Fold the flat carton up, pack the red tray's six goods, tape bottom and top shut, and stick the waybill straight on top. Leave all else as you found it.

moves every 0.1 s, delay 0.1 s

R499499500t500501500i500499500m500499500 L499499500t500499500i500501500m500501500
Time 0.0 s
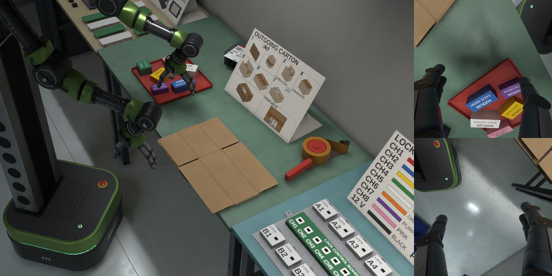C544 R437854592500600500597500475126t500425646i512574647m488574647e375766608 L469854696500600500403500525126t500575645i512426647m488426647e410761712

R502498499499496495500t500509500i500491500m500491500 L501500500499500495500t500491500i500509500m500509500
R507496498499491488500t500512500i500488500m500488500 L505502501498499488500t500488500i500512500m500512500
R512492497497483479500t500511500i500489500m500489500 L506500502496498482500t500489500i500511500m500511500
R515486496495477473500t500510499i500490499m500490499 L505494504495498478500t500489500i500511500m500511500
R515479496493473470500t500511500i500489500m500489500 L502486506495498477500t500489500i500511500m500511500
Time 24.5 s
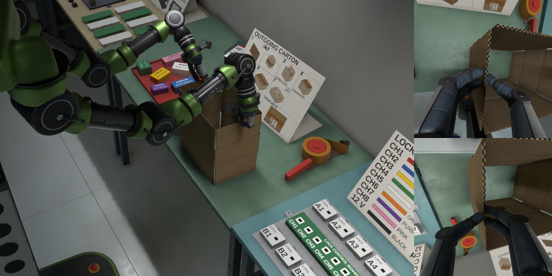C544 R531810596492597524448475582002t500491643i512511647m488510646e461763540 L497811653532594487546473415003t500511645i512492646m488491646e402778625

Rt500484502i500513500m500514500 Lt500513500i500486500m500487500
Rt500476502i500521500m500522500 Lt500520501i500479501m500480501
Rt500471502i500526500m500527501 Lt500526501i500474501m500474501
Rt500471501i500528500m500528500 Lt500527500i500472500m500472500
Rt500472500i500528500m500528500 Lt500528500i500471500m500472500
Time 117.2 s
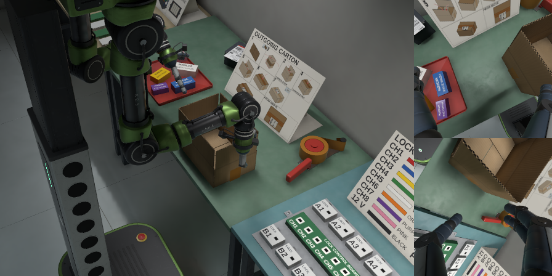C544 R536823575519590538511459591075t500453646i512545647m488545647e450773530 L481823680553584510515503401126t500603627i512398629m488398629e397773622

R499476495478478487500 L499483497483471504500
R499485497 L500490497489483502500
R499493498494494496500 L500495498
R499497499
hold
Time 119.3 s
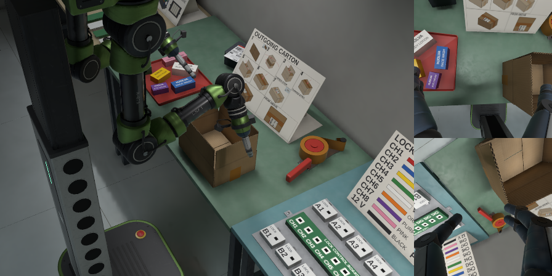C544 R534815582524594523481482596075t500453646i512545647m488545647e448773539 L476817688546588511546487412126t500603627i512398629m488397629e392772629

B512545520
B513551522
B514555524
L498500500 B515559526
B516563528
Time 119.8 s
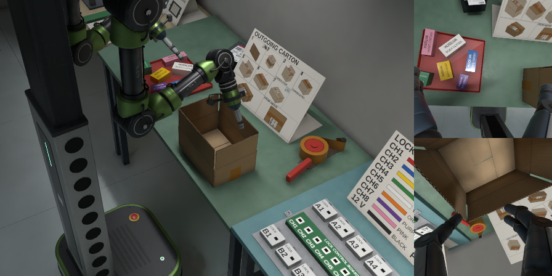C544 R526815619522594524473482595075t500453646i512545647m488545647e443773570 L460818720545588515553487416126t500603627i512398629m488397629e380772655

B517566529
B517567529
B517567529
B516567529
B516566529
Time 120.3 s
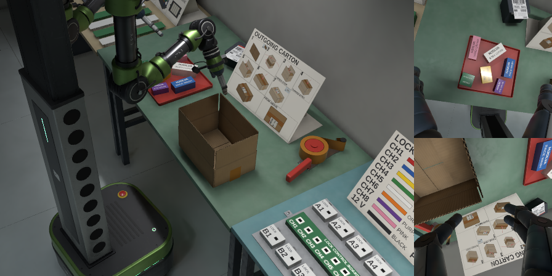C544 R510815667519595526463482591075t500453646i512545647m488545647e433773609 L433818760543588519562487423126t500603627i512398629m488397629e361772686

B516563528
B515558526
B514554524
L501499497500499500500 B512549521
B511542518
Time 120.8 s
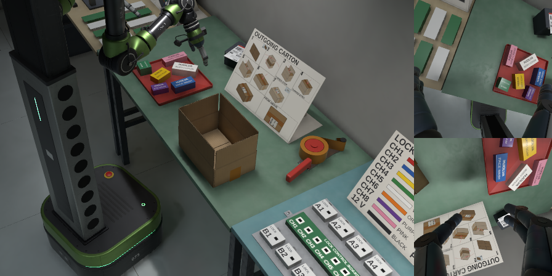C544 R491815708517595528454482587075t500453646i512545647m488545647e421773642 L406818793541588523569487429126t500603627i512398629m488397629e342772712

B509535516
L501498497 B508528513
B506521509
B503513505
hold
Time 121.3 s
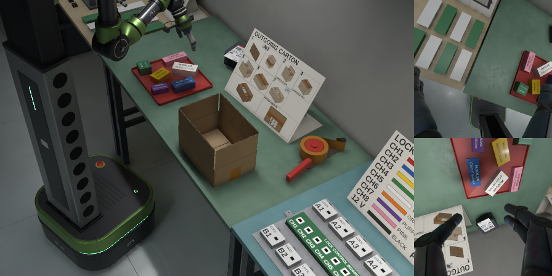C544 R480815728516595529450482585075t500453646i512545647m488545647e415773656 L391818808540588525573486433126t500603627i512398629m488397629e333772722

hold
B500500500
R500501498 L500500498
R499503501e501504501 L499503501e500504501
R499504502e500505501 L499505502e500505501
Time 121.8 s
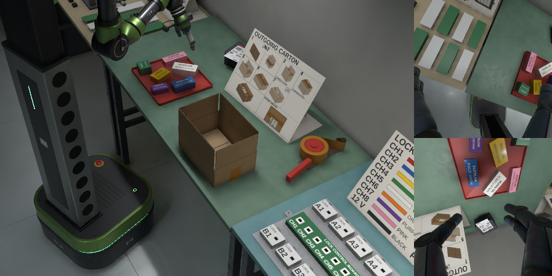C544 R480816728515594529450482585075t500453646i512545647m488545647e415773656 L391818808539588526573487433126t500603627i512398629m488397629e333772723

hold
L499501499
hold
hold
hold
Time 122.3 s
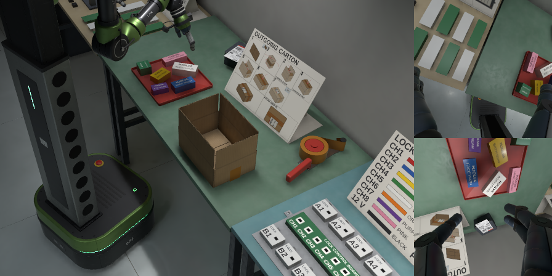C544 R480817728515594529450482585075t500453646i512545647m488545647e415774656 L391819809539588525573487433126t500603627i512398629m488397629e333773723

R499500499
hold
R500509499497500502500 L500502500498500501500
R501523499493500506500 L501506499497500503500
R503539500488500510500 L501510498494500505500
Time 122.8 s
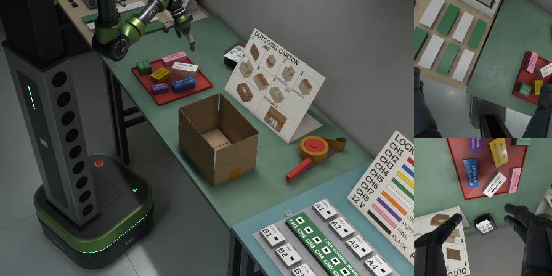C544 R480818728514595527450483585075t500453646i512545647m488545647e416774658 L391819809539589525573486434126t500603627i512398629m488397629e333774724

R503550501485500513500 L502513498493501506500
R503557500482500515500 L502515498491501507500
R503560499480500516500 L502517498490500508500
R502556498480500516500 L502516498490500508500
R500550497482501516500 L501515497491500508500
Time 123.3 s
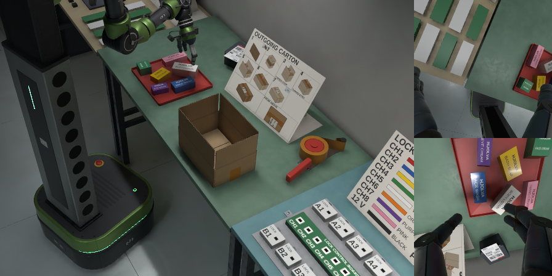C544 R481840728495600505453493588075t500453646i512545647m488545647e427773673 L392826808530594514574486435126t500603627i512398629m488397629e335774730

R499535496487501512500 L500510497494500506500
R498519497
hold
R499501498
hold
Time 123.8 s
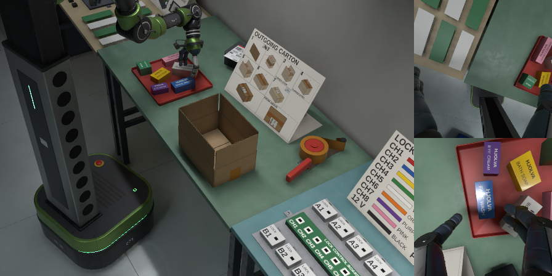C544 R481851727482598491454500589075t500453646i512545647m488545647e433771681 L392829807524597508575487436126t500603627i512398629m488397629e335774733

hold
hold
hold
R500499500 L500500500
R500499500 L500500500
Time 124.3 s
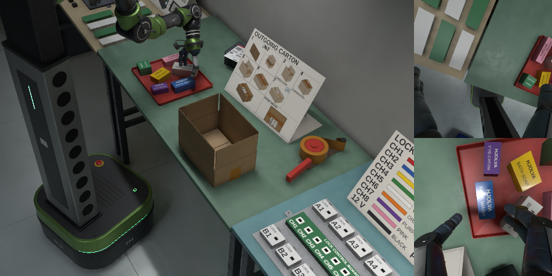C544 R481852727482598491454500589075t500453646i512545647m488545647e433771681 L392829807524597508575486436126t500603627i512398629m488397629e335774733

hold
hold
R500516505500499500500t500501500i500499500m500498500
R501532509500498500500t500504500i500495500m500495500
R500541509 L500500499
R500541505t500504500i500495500m500495500
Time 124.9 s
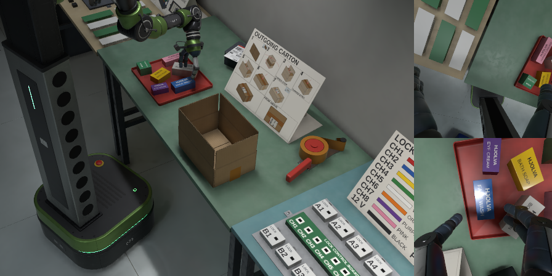C544 R481859729482598490453500588069t500456646i512542647m488542647e437770686 L392829807524597508575487436126t500603627i512398629m488397629e335774733

R499534501t500505500i500495500m500495500
R499527499i500495500m500495500
R499516499t500505500i500495500m500495500
Rt500505500i500495500m500495500
Rt500505500i500495500m500495500
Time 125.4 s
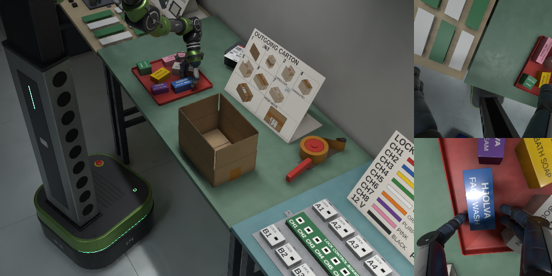C544 R481870730482598490452500588057t500462646i512536647m488536647e441767692 L392829807524597508575487436126t500603627i512398629m488397629e335774733

R500500499t500505500i500495500m500495500
Rt500505500i500495500m500495500
Rt500506500i500495500m500495500
Rt500506500i500494500m500495500
R499497499t500503500i500494500m500495500
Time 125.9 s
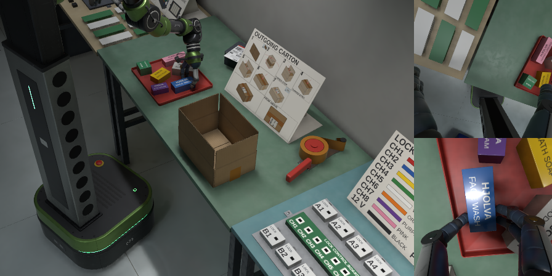C544 R481870730482598490452500588043t500469646i512529647m488529647e441767692 L392829807524597508575486436126t500603627i512398629m488397629e335774733

R499487500t500504499i500497499m500497499
R500474500t500511497i500493498m500492498
R500453500t500519494i500488496m500488496
R500436499t500520493i500485496m500486496
R499423497502498498500t500520494m500485496
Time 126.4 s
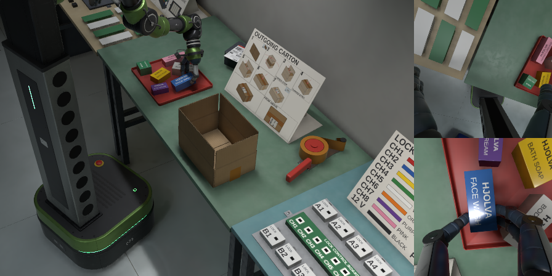C544 R481861730482598491452500588040t500471645i512528647m488528646e436770686 L392829807524597508575486436126t500603627i512398629m488397629e335774733

R499419494505495496500t500519494i500484496m500484496
R501419487508491493500
R504422478509489491500
R509430464506489491500
R514440451502492492500
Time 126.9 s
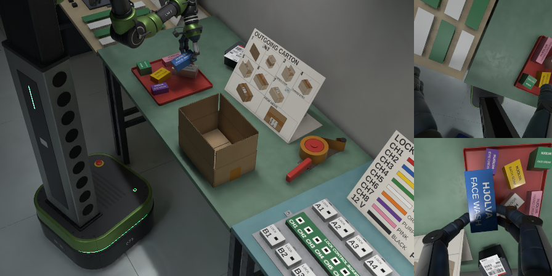C544 R482829726491600498444496583039t500472645i512528647m488528646e425774670 L392829807524597508575486436126t500603627i512398629m488397629e335774733

R519456439497497496500
R523471431494502501500
R525485425492507507500
R526494423492510510500
R526500421493510510500
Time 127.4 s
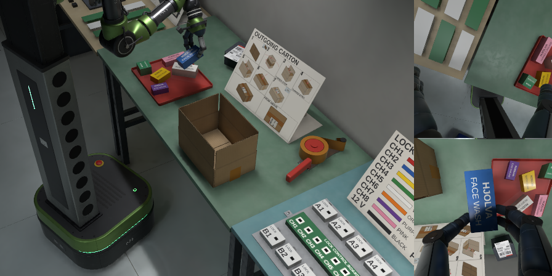C544 R492814697490599494445500583039t500472645i512528647m488528646e420774663 L392829807524597508575486436126t500603627i512398629m488397629e336774733

R526503421495507508500
R526504420
R525504420
R525504420
R525504420
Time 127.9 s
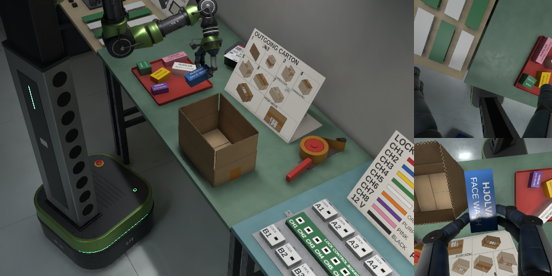C544 R501815668482598491450498587039t500472645i512528647m488528646e421774663 L392829807524597508575486436126t500603627i512398629m488397629e335774733

R525504420
R525503420
R525504420498499499500
R525504420
R525504420
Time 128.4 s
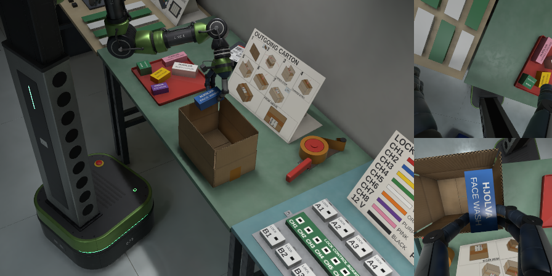C544 R511817636482598491450499587039t500472645i512528647m488528646e428774662 L392829807524597508575486436126t500603627i512398629m488397629e336774733

R524503424
R517502444
hold
hold
L498500501499500500500
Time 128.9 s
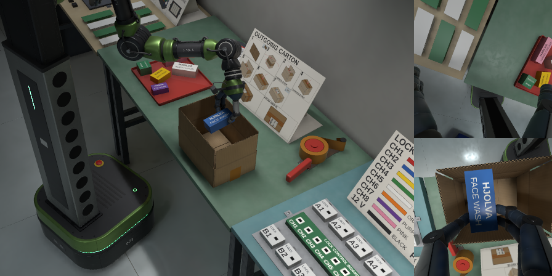C544 R518818613482598490450499586039t500472645i512528647m488528646e436773658 L392829807524597508575487436126t500603627i512398629m488397629e336774733

hold
hold
R499499499
L499499499
hold
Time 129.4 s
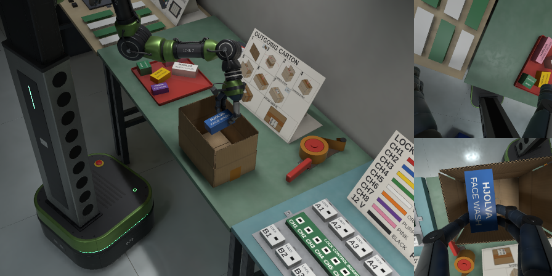C544 R518818613482598489449500586039t500472645i512528647m488528646e436773658 L392829807524597507575486436126t500603627i512398629m488397629e336774734

R498499499
hold
hold
R499518496500499500500
R500538493t500518495i500484495
R499558492
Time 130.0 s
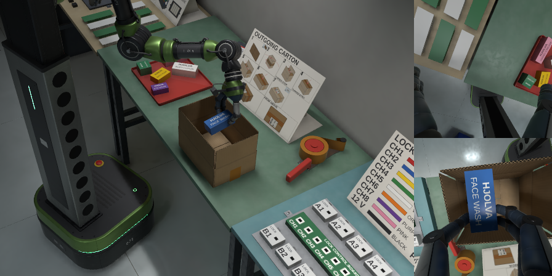C544 R518821612482598489449500586039t500472645i512528647m488528646e436773658 L392829807524597507575486436126t500603627i512398629m488397629e336774734

R497568494
R494573495
R492574495
R493570496
R495563498
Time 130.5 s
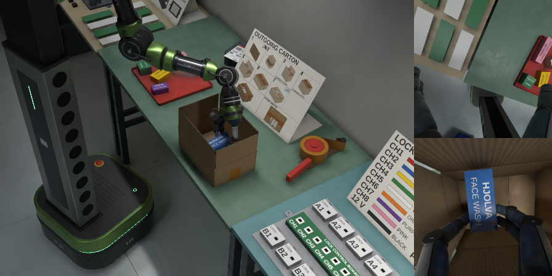C544 R517849609482598489449500586039t500472645i512528647m488528646e439772656 L392829807524597507575486436126t500603627i512398629m488397629e336774734

R497551500
R498537500
R498521500
R499509500
hold
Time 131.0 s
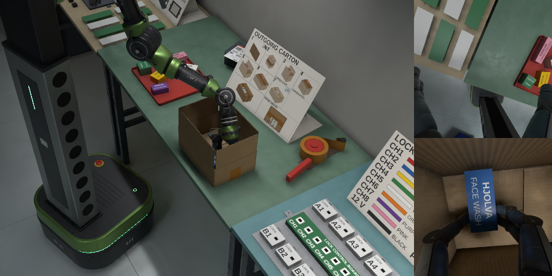C544 R516867609482598489449500586039t500472645i512528646m488528646e446770654 L392829807524597507575486436126t500603627i512398629m488397629e336774734

hold
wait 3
R498500500
hold
hold
Rt500509498i500492498m500492498
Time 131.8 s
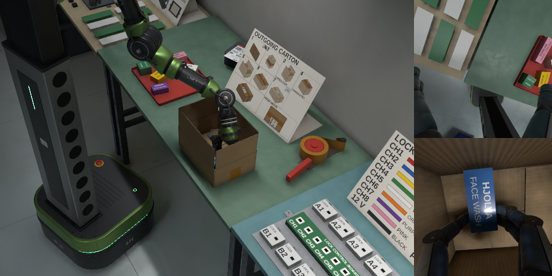C544 R516868609482598489449500586039t500471645i512528646m488528647e446770654 L392829807524597507575486436126t500603627i512398629m488397629e336774734

Rt500501500i500500501m500499500
Rt500499500i500501500m500501500
Rt500498500i500503500m500503500
Rt500497500i500504500m500504500
R499499500t500492500i500508500m500508500
Rt500484500i500515500m500515500
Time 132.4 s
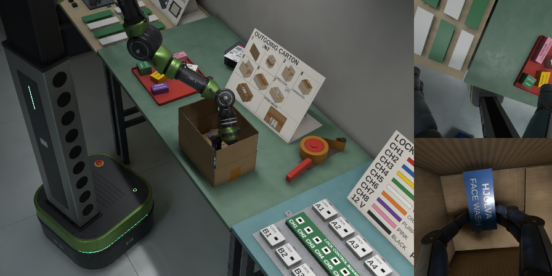C544 R516868609482598489449500586047t500468645i512532647m488532647e445770654 L392829807524597507575486436126t500603627i512398629m488397629e336774734

Rt500482500i500518500m500518500
hold
hold
hold
hold
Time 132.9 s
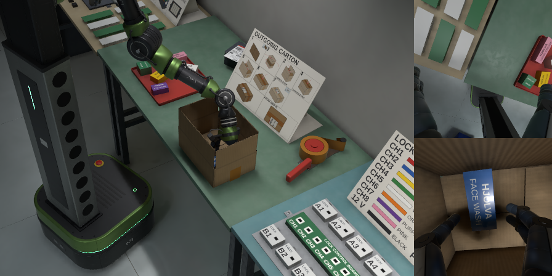C544 R516868609482598489449500586085t500449645i512550647m488551647e445770654 L392829807524597507575486436126t500603627i512398629m488397629e336774734

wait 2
R499493500
R499481500
R498463502
R496445505
R495432508
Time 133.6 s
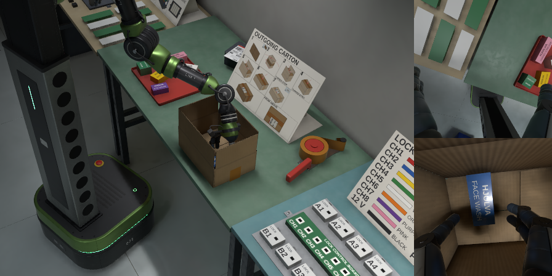C544 R516858610483598489449500586085t500449645i512550647m488551647e440772656 L392829807524597507575486436126t500603627i512398629m488397629e336774734

R493424510
R493426516500497500500
R492433527500493499500
R490447542499487497500
R487462560499481495500
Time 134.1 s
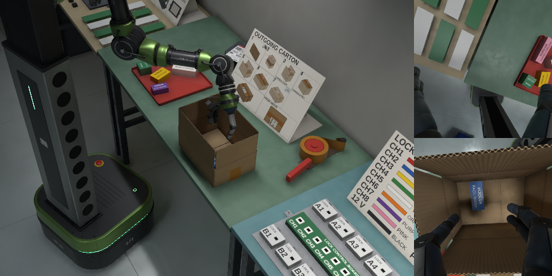C544 R513829621487598487441503581085t500449645i512550647m488551647e428774661 L392829807524597507575486436126t500603627i512398629m488397629e336774734

R483474572498476495500
R479481578499474495500
R475486579500474496500
R473492579501475498500
R470498578501476500500
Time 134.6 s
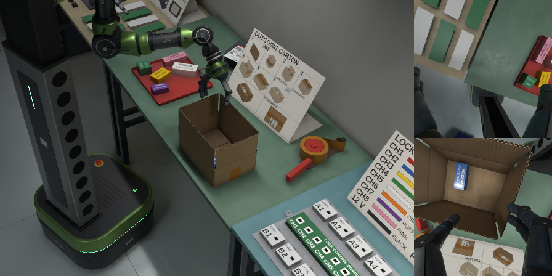C544 R506822649497598482419508558085t500449645i512550647m488551647e408774662 L392829807524597507575486436126t500603627i512398629m488397629e336774734

R468504577502478501500
R465509576503479502500
R462514574504481503500
R459517572505482503500
R456520569505482504500
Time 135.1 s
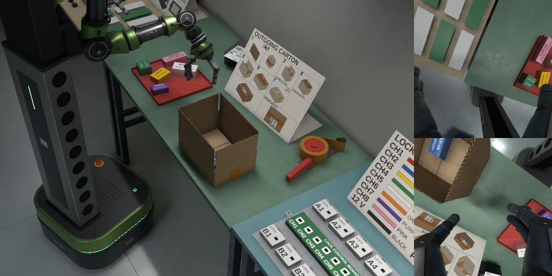C544 R493825681500599484406505532085t500449645i512550647m488551647e401772652 L392829807524597507575486436126t500603627i512398629m488397629e336774734

R453521566507482504500
R450522564508482504500
R448522562509483503500
R446522561510483503500
R445522560511482503500
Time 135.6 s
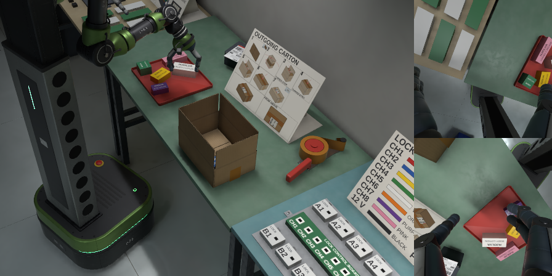C544 R474834708499600493400500508085t500449645i512550647m488551647e405771644 L392829807524597507575486436126t500603627i512398629m488397629e336774734

R444521560512482504500
R444521560513482504500
R444520560513482503500
R443521559512482502500
R443520559511483502500
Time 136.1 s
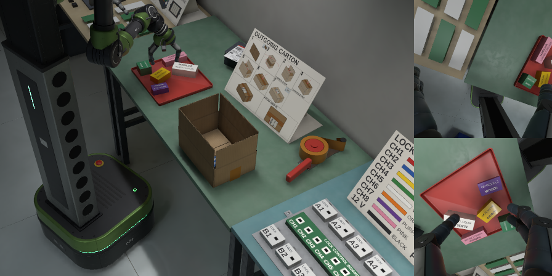C544 R452842733496600508402498482085t500449645i512550647m488551647e414772643 L392829807524597507575486436126t500603627i512398629m488397629e336774734

R441520558510483502500
R439519556510483502500
R448515545508486501500
R466509528
R483504513503496501500
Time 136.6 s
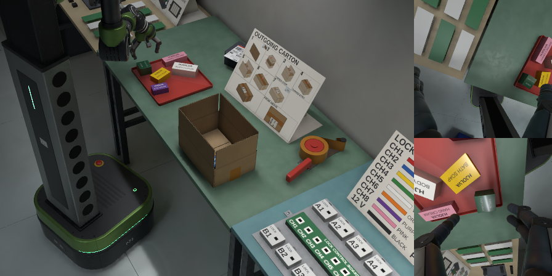C544 R431849754493598518407500462085t500449645i512550647m488551647e420774653 L392829807524597507575486436126t500603627i512398629m488397629e336774734

hold
R498500500
hold
hold
hold
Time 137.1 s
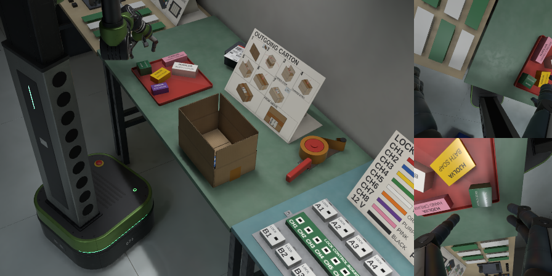C544 R429850755492598519408500461085t500449645i512550647m488551647e420774654 L392829807524597507575486436126t500603627i512398629m488397629e336774734

hold
R500500499
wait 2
R501516499500499500500t500505500i500496500m500496500
R502531499
R502541499t500505500i500496500m500496500
R501541499t500505500i500496500m500495500
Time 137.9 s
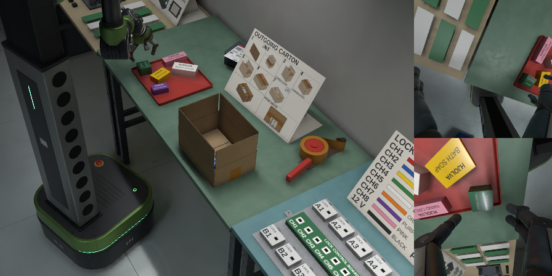C544 R430857755491598519408500460077t500453645i512547647m488547647e419774656 L392829807524597507575486436126t500603627i512398629m488397629e336774734

R500535499t500505500i500495500m500495500
R500527499t500505500m500495500
R500517499t500505500i500495500m500495500
Rt500505500i500495500m500495500
Rt500505500i500495500m500495500
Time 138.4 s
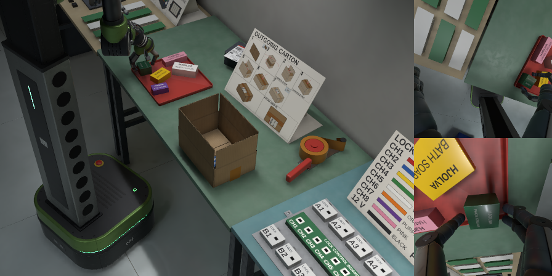C544 R430868755491598519408500460063t500460645i512541647m488540647e419774661 L392829807524597507575486436126t500603627i512398629m488397629e336774734

Rt500505500i500495500m500495500
Rt500505500i500495500m500495500
Rt500505500i500495500m500495500
Rt500505500i500495500m500495500
R499497499t500501500i500499500m500499500
R499487499t500507499i500494499m500494499
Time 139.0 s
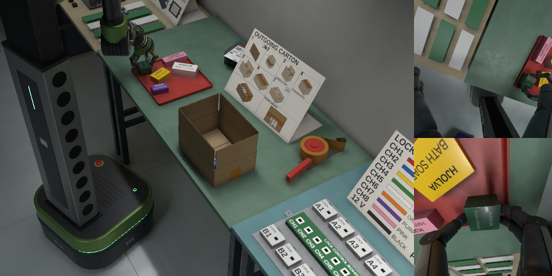C544 R430868755491598519408500460052t500466646i512535647m488535647e419774661 L392829807524597507575486436126t500603627i512398629m488397629e336774734

R502475497501500500500t500515497i500489498m500489498
R517462488503505501500t500520495i500485497m500485497
R534454478505511502500m500485497
R546450468505515503500t500519494i500484496m500483496
R551450463505517502500
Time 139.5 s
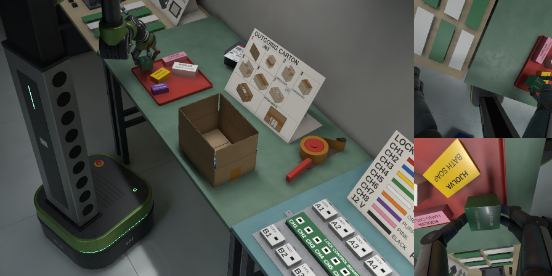C544 R436856751491597523406500467050t500468645i512535647m488535647e418773649 L392829807524597507575486436126t500603627i512398629m488397629e336774734

R553453459502518501500
R554458457499520500500
R556464454496520500500
R557470452494521500500
R558475448493521501500
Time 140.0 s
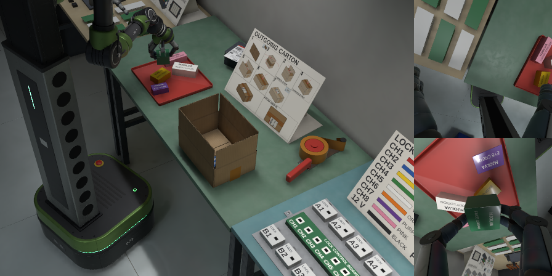C544 R461837732496597525400497496049t500468645i512534646m488534647e409771640 L392829807524597507575486436126t500603627i512398629m488397629e336774734

R557478446492521501500
R556480444492521502500
R556481443493521501500
R555480442495521501500
R553479441497520499500
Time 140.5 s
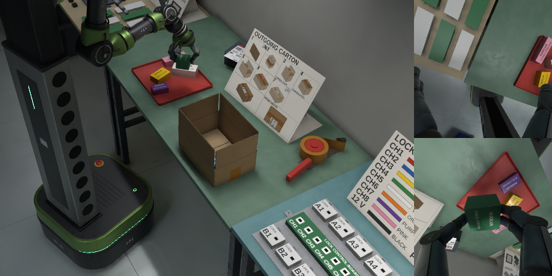C544 R482830712499598517403495522049t500468645i512534646m488534647e402771648 L392829807524597507575486436126t500603627i512398629m488397629e336774734

R551477439499520497500
R549476438501519495500
R548474437502519493500
R545474435503518492500
R542475433502518491500
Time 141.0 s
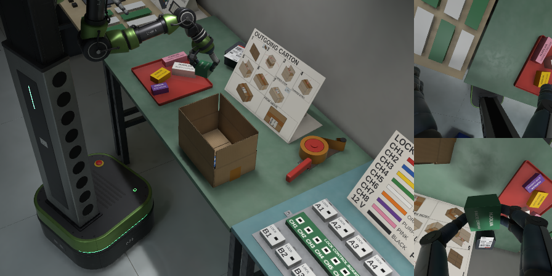C544 R502820687508598518412499548049t500468645i512534646m488534647e401772657 L392829807524597507575486436126t500603627i512398629m488397629e336774734

R540477431502517491500
R537481429501517491500
R534487426500517493500
R530494424499517496500
R525500421499516499500
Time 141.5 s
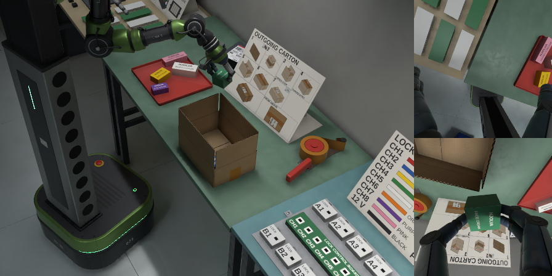C544 R518812658523596517426506567049t500468645i512534646m488534647e408774663 L392829807524597507575486436126t500603627i512398629m488397629e336774734

R521505420499515502500
R516510419499515504500
R511513419500515507500
R506514422500514508500
R503510444
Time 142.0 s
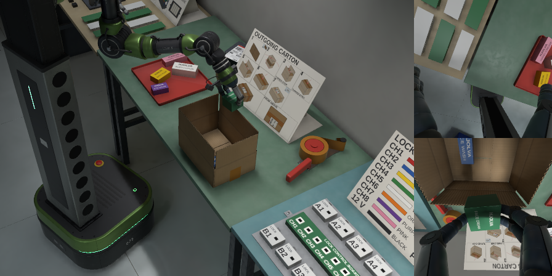C544 R525815626521597512442502581049t500468645i512534646m488534647e424774661 L392829807524597507575486436126t500603627i512398629m488397629e336774734

R500505468500505504500
hold
hold
R499499500
hold
